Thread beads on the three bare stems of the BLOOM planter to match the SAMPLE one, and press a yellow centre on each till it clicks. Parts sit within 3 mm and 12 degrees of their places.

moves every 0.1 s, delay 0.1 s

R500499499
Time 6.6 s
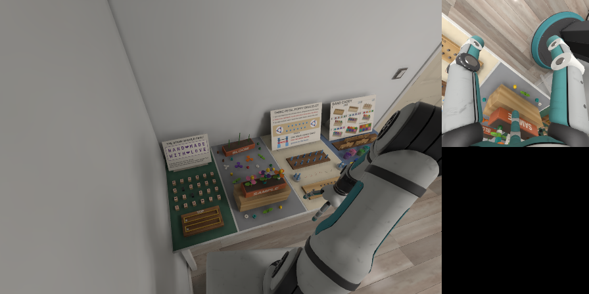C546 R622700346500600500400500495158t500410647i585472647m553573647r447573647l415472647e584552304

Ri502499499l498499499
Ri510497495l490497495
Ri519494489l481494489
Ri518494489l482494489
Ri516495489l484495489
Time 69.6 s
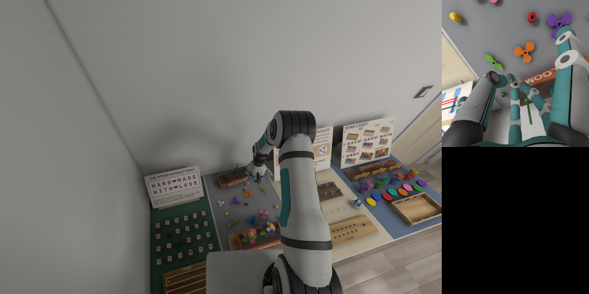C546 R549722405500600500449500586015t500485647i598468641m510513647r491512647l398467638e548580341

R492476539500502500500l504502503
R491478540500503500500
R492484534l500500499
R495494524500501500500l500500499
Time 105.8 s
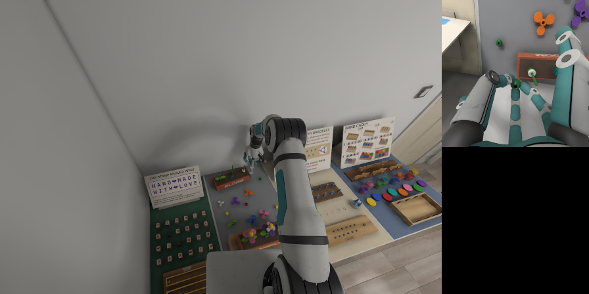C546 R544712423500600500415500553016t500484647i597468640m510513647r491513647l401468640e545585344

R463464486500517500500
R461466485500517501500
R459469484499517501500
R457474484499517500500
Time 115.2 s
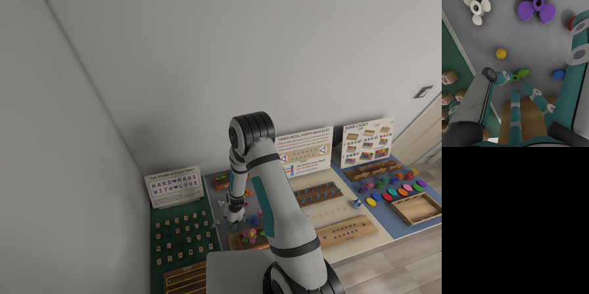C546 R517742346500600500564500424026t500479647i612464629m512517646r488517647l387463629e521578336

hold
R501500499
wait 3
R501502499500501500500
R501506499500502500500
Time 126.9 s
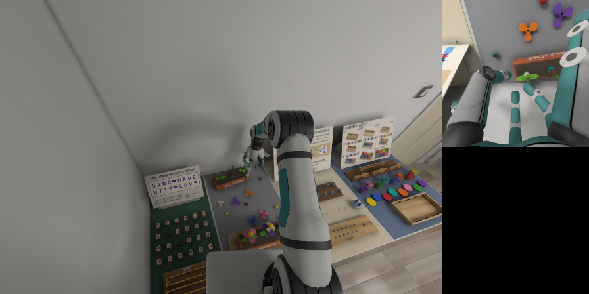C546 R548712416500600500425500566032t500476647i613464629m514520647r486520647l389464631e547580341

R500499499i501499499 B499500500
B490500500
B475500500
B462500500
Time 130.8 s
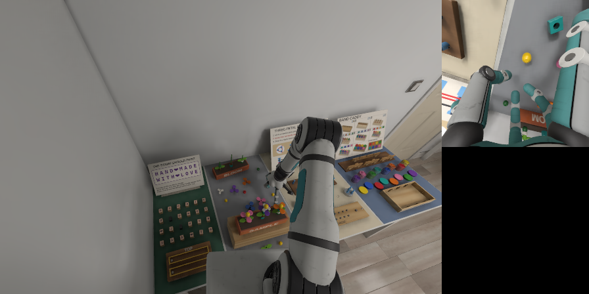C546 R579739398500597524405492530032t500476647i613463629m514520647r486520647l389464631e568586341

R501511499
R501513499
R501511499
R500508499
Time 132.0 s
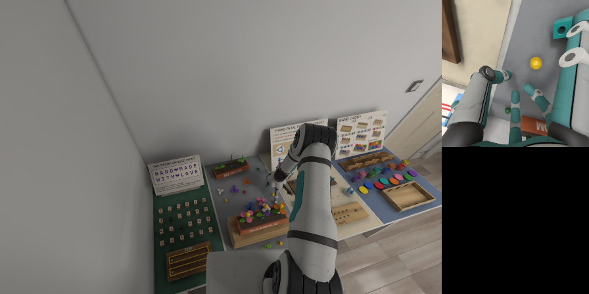C546 R581746402500597524405492530032t500476647i613463629m514520647r486520647l389464631e570594344

R504499505
R502497502
R499494499
R499484498
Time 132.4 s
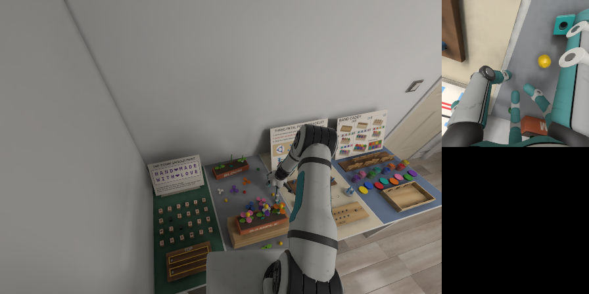C546 R583746404500597524405492530032t500476647i613463629m514520647r486520647l389464631e570594344

R499475497
R499481497
hold
R500500499
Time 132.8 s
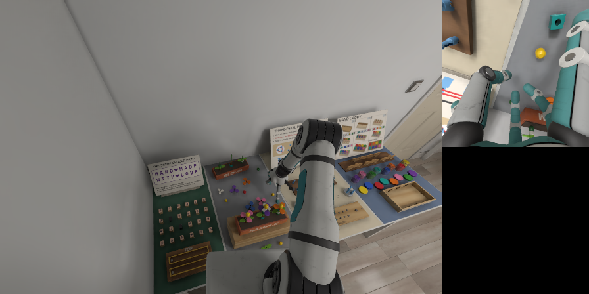C546 R582738403500597524405492530032t500476647i613463629m514520647r486520647l389464631e569588342

hold
hold
hold
R501496494497497500500
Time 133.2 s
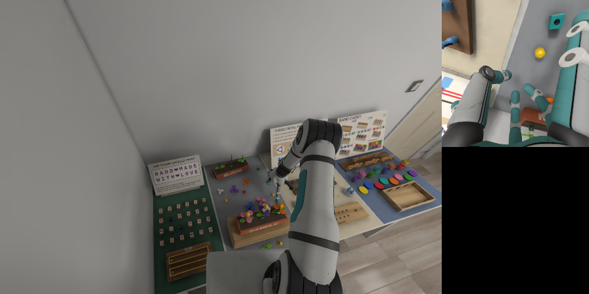C546 R582739403500597524405492530032t500476647i613463629m514520647r486520647l389464631e569588342

R501492488493495499500
R502489482489493499500
R502487477487491499500
R503486472488492499500
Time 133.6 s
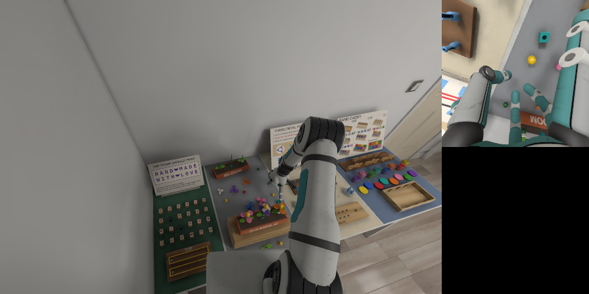C546 R583735396499600510402497521032t500476647i613463629m514520647r486520647l389464631e569584340

R503489467490493499500
R504502462494496499500
R504515461
R502523473
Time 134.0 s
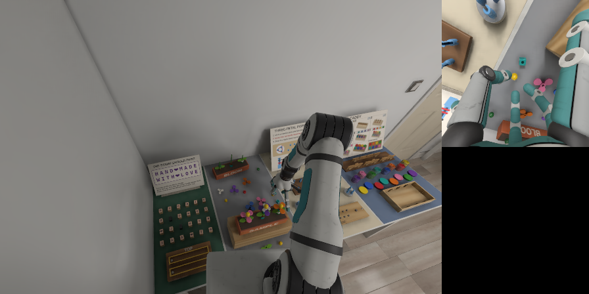C546 R585735380500600500401500514032t500476647i613463629m514520647r486520647l389464631e571581338

R501524489
R500515498
hold
hold
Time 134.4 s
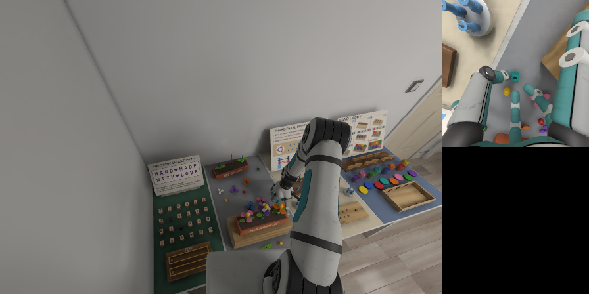C546 R585742377500600500401500514032t500476647i613463629m514520647r486520647l389464631e572585339

R500499499
hold
hold
hold
R500498499500497500500
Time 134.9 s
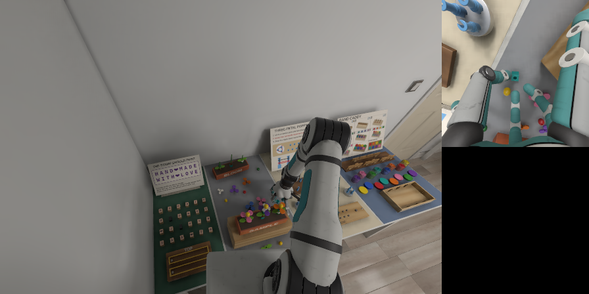C546 R585742377500600500401500514032t500476647i613463629m514520647r486520647l389464631e572585340

R500496500500493500500
R500493500500489500500
R500492500500486500500
R501495500500485500500
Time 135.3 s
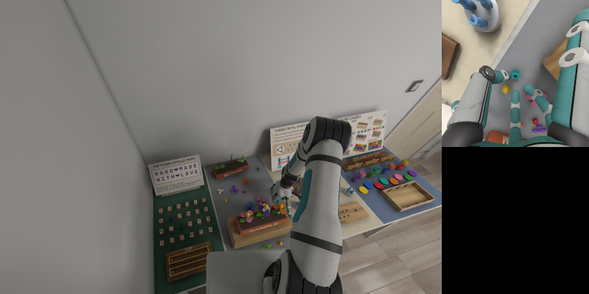C546 R585740378500600500400500499032t500476647i613463629m514520647r486520647l389464631e572584339

R501498500500485500500
R501502500500485500500
R500505500500485500500
R500505499500488500500
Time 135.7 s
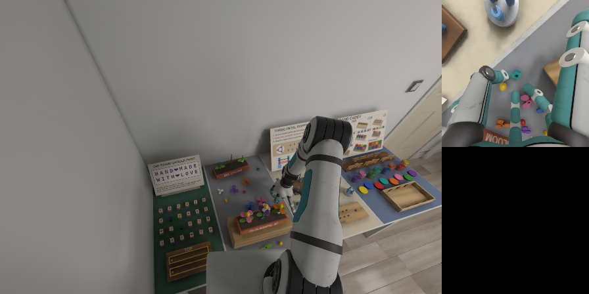C546 R585741378500600500403500475032t500476647i613463629m514520647r486520647l389464631e572585339

R500504499500492500500
R500502499500496500500
hold
hold
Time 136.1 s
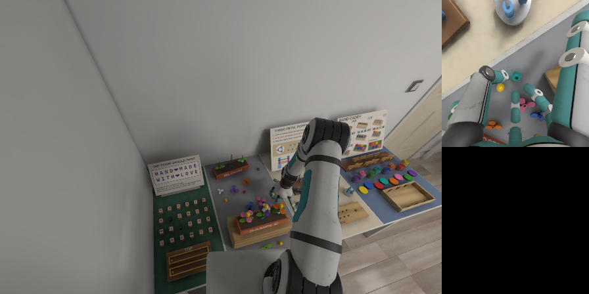C546 R585742378500600500405500468032t500476647i613463629m514520647r486520647l389464631e572586340

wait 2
R500502500500504500500
R500505500500508500500
R500510499500506500500
R500513499
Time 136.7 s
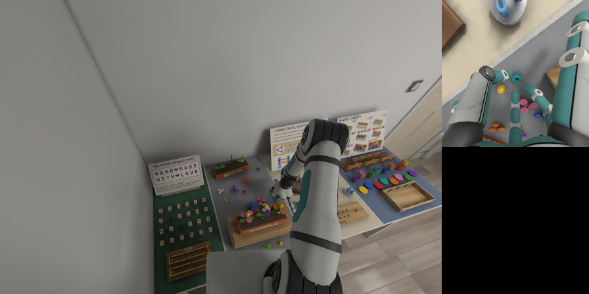C546 R585745378500600500403500475032t500476647i613463629m514520647r486520647l389464631e572588341

R500511499
R500507499
hold
R500501499
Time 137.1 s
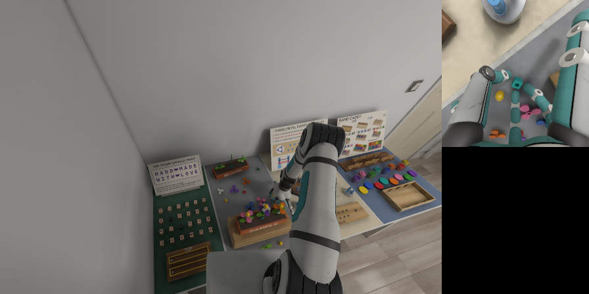C546 R585749378500600500403500476032t500476647i613463629m514520647r486520647l389464631e573591342

hold
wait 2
Rt500504500m498497500r502497500l499499498
Rt500507500m496494500r504494500
Rt500510500m494492500r506492500
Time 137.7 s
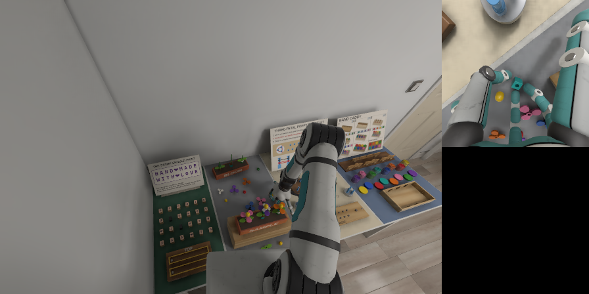C546 R585749378500600500403500476029t500478647i613463629m513519647r486519647l390464631e573592342

Rt500505500m497495500r503495500l497499497
Rt500505500m497495500r504495500
R500499499t500503498m498498498r502498498
Rt500505497i497501503m497496497r502497497l499500499
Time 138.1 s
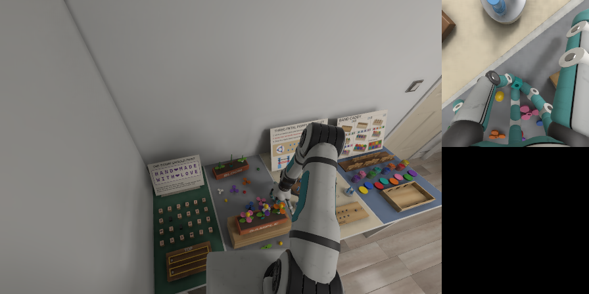C546 R585749378500600500403500476015t500485647i613463629m509513648r491512647l391464632e573592342

Ri495502505l502501502
Rt500505498i494502506m498495498r502497499l503501503
Rt500503499r501499500
R499493500
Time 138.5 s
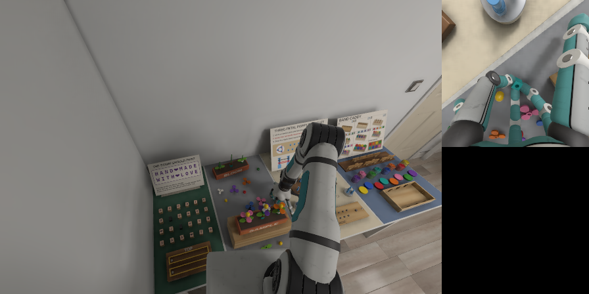C546 R585749378500600500403500476013t500486646i608465634m509513647r492511646l393465635e573592342

R498482502501501500500
R492473510501504500500
R483468522500507500500
R476468531499509500500
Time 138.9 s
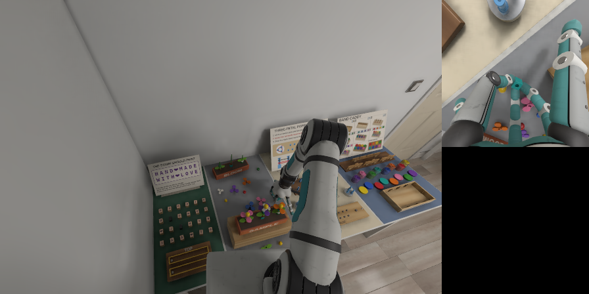C546 R583742380500600501402500478013t500486647i605466636m509513647r492511646l394465635e571586341

R473471536500509501500
R472474537500509501500t500504498r502500500
R472476538500510500500i501500499
R471477538500510500500
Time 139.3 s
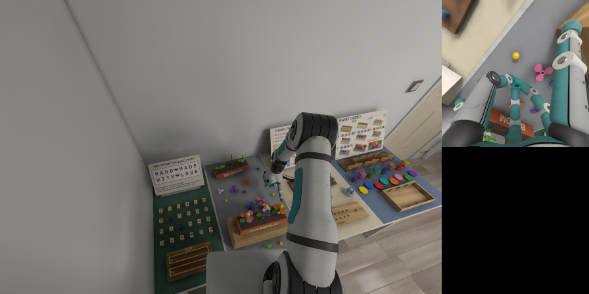C546 R570728397500600500400500494013t500486647i605466636m509513647r492511646l394465635e559581341

R471478538500509500500t500505498i501500499m497495497r502499499l501501501
R471479539500509501500r501499499
R471480539501509501500t500504498i502499498
R471481539501509500500t500503498i503499497r501500500
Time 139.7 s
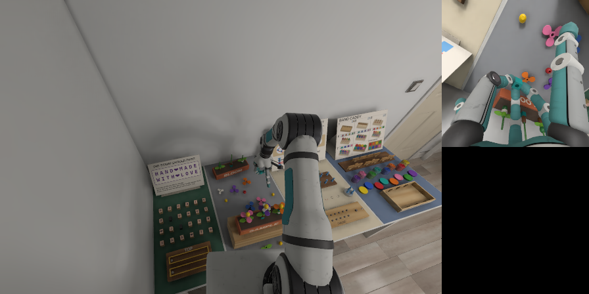C546 R557719415500600500400500509012t500486647i602467639m509513647r492511646l395466636e551585343

R471481540500509500500i504499497l500500499
R471483540500509501500
R471484540501509501500t500504498l500499500
R474489534501508500500r501499499l505501503
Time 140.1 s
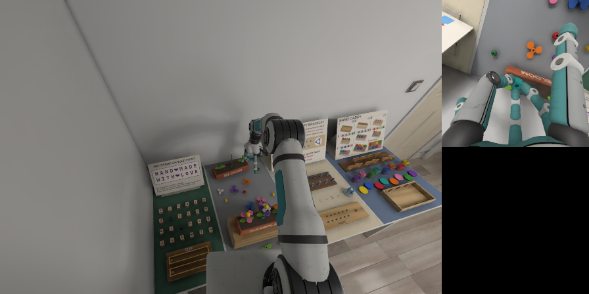C546 R544711433500600500403500523013t500486646i603467638m509513647r492511646l395466636e545595347

R481497525500507500500t500505498i502499499l506502504
R489502515l503501502
R496501505501502500500t500504498l502501501
Rt500503498i499500500r501500500
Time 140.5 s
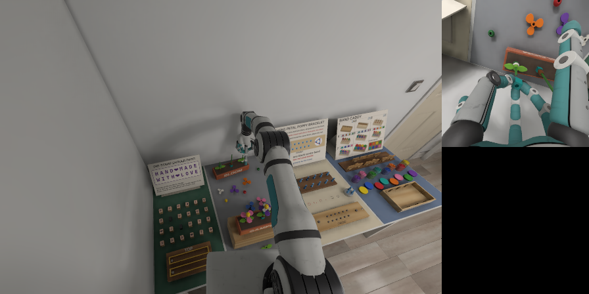C547 R536710443500600499405500531012t500486647i604466637m509513647r492511646l399467639e542606349

Rl500501500
Ri498501501l498499499
Ri498501501
hold
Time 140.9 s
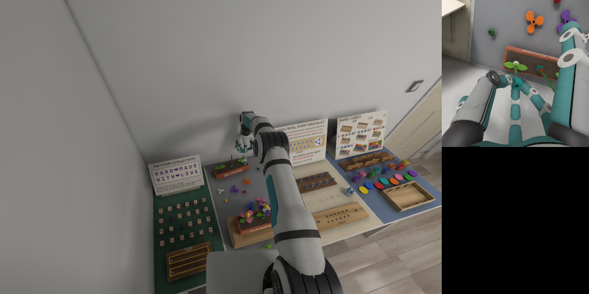C547 R536710443500600500405500531013t500486646i601467638m509513647r492511646l399467638e542605349

hold
hold
hold
R502498499
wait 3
R501509499
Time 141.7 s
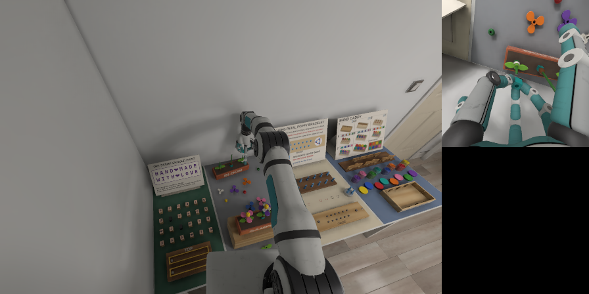C547 R537710443500600500405500531013t500486646i601467638m509513647r492511646l399467638e542605350

R501518499
R501517499
R501509499
R501507498
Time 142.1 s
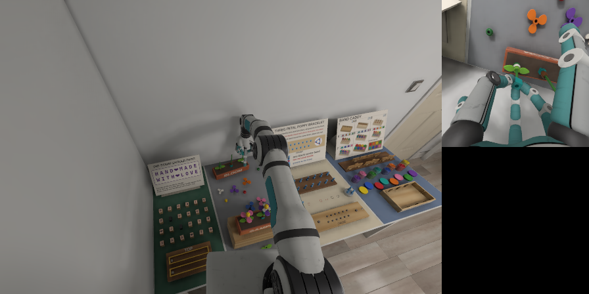C547 R537716443500600500405500531013t500486646i601467638m509513647r492511646l399467638e542611350

R501508499
R501511499
R501513498
R501514499
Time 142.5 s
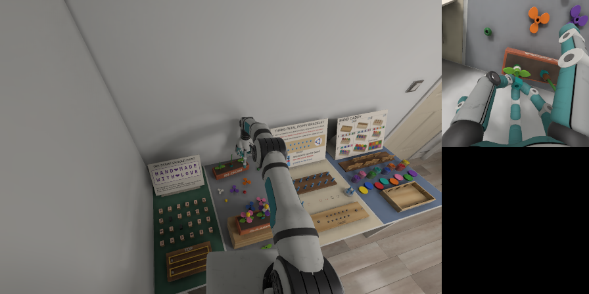C546 R537720443500600500405500531013t500486646i601467638m509513647r492511646l399467638e542614351

R501515499
R501510498
hold
hold
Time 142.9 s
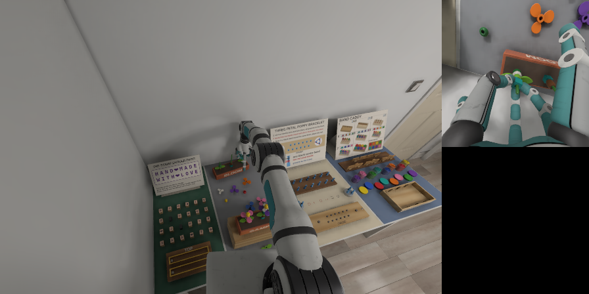C547 R537726443500600500405500531013t500486646i601467638m509513647r492511646l399467638e542619351

R501499499t500503499m498496498
R501499499500499501500t500501500m499499499r501500500
Rt500499500m500501500r500501500
R501498499r499501500
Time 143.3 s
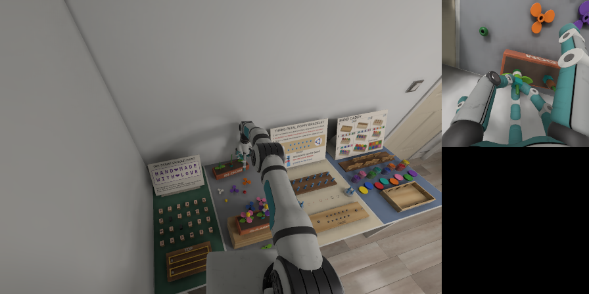C547 R537726443500600500405500531014t500485647i601467638m509513647r492512647l399467638e542619351

Rm501500500r499501500
Rt500499500m501501500r499501500
Rt500497500m502502500r498503500
Rt500494500i504499497m503504500r496505500l496499497
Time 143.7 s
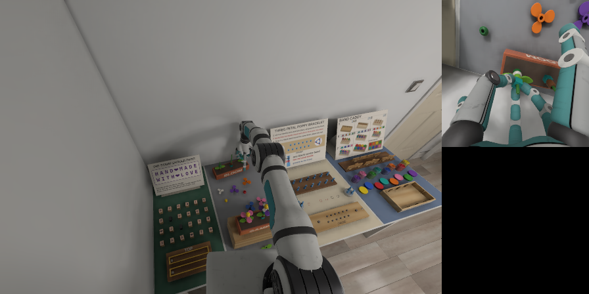C547 R537726443500600500405500531016t500484647i601467638m510514647r491513647l399467638e542619351

Rt500495500i507497495m502503500l493498494
Ri508497495l491497493
R500497498500501500500i506498495l493498494
R500486498500502500500i505499496l495498496
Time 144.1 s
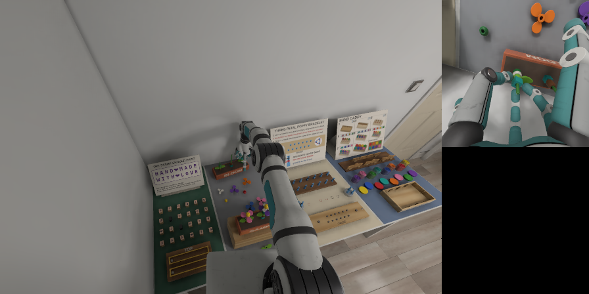C547 R537726443500600500405500531026t500479647i608465633m512518647r488517646l391464632e542619351

R501473498500504500500
R504462492500510500500i503499498
R508456483500516500500
R512455475500518500500
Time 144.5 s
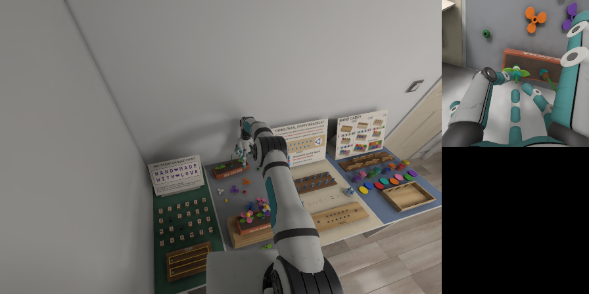C547 R538714441500600500409500542027t500479647i613464629m512518647r487517647l388463630e543601348

R515459467500518500500
R516463463499518500500l500500499
R517465462499518500500i502499498
R517466462499518500500l499500499
